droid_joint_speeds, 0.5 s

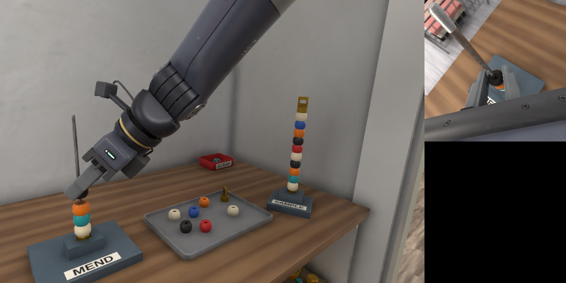R joints -12 33 99 71 30 80, 549 214 131, 42 57 -70, 81 -59 1, 24. Torso joints 440. Base. Camera 104 268 314, 80 -55 -24, -56 -83 4

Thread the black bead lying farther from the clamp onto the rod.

[0.00, 0.04, 0.01, 0.07, -0.01, -0.08, 0.86, 0.000, 0.000, 0.000, 0.000]
